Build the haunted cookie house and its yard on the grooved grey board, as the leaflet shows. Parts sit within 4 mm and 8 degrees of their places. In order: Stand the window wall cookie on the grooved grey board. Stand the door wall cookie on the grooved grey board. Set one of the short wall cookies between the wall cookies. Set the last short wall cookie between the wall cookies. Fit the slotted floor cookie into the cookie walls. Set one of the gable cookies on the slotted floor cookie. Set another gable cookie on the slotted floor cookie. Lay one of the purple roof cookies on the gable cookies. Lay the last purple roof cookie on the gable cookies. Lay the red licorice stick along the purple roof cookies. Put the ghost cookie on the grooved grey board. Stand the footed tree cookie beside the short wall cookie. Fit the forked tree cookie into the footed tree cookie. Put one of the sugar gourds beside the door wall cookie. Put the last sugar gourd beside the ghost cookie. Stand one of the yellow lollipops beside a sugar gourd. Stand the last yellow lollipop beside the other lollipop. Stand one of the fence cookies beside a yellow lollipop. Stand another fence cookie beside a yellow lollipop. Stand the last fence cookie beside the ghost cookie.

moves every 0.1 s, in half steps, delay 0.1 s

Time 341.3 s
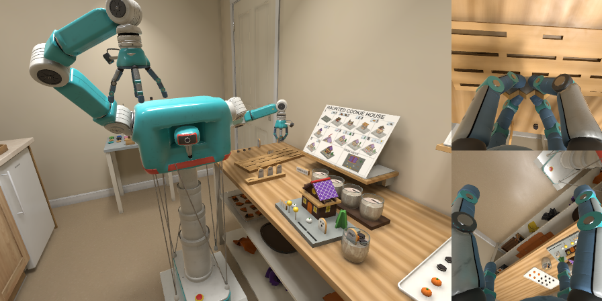C519 R434513419500600500591500541126t500427623i572500623m500572623r428500623e368488431 L578610605499600500481500402011t500512622i511500623m500488622r488500622e512578622

L490498380500488500500e531502496
L490498378499488499500e541492498
L488498379497486500500e554490494
L488498379499484501500e570484491
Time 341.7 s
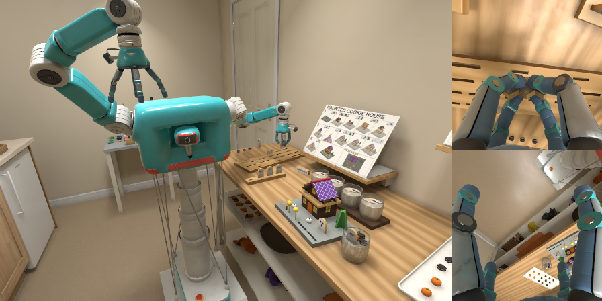C519 R434513419500600500591500541126t500427623i572500623m500572623r428500623e368488431 L575609579499600500490500401011t500512622i511500623m500488622r488500622e521577621

L490498380499484501500e583484482
L488498379497482500500e592472477
L488498379499480499500e601476463
L488498379499480499500e610470449
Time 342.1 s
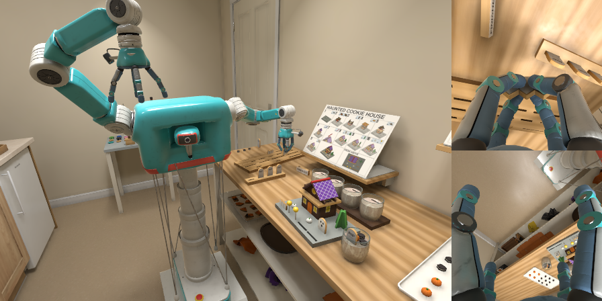C519 R434513419500600500591500541126t500427623i572500623m500572623r428500623e368488431 L573610553500600501502501400011t500512622i511500623m500488622r488500622e541572616

L487498377497480500500e613466437
L487498377499478501500e613462420
L488496379499476501500e607466404
L488496382499474501500
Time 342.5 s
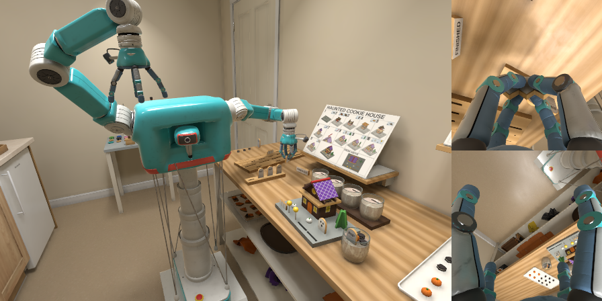C519 R434513419500600500591500541126t500427623i572500623m500572623r428500623e368488431 L570610527499600501518501402011t500512622i511500623m500488622r488500622e566564598

L488496390497476500500
L488496400497478500500e561472400
L489496407499478501500e548490403
L491498412499478501500e536506403
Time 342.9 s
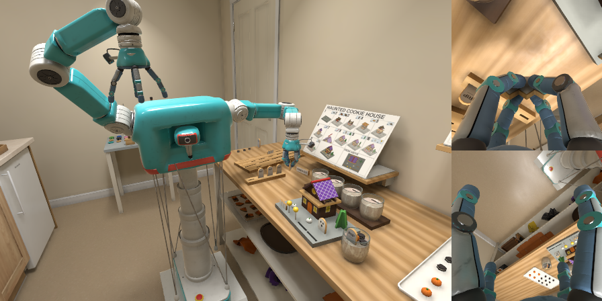C519 R434513419500600500591500541126t500427623i572500623m500572623r428500623e368488431 L568610505500600501535501406011t500512622i511500623m500488622r488500622e580558576

L491498409499476501500
L487498399499474501500
L485496387497472500500e512546379
L485496382499468499500e505528374
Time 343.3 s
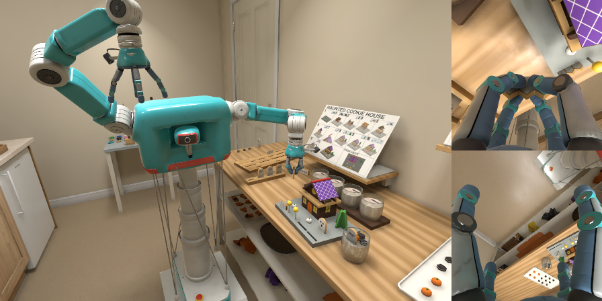C519 R434513419500600500591500541126t500427623i572500623m500572623r428500623e368488431 L566610483499600500552501415011t500512622i511500623m500488622r488500622e585566552

L485496379500466500500e498512375
L485496379499466501500e491500379
L487494380497464500500e482496384
L485494382497462500500
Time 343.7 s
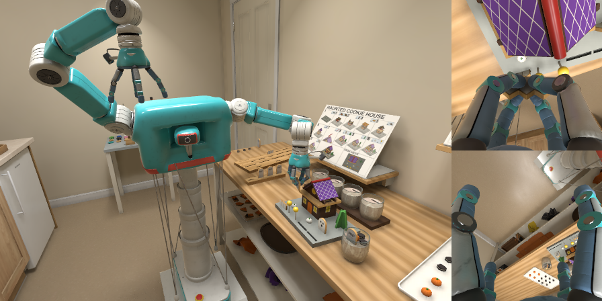C519 R434513419500600500591500541126t500427623i572500623m500572623r428500623e368488431 L563610457500600501572501431011t500512622i511500623m500488622r488500622e583567526

L486506386500464500500
L490536405500468500500
L493564429499476499500
L495588464497486500500
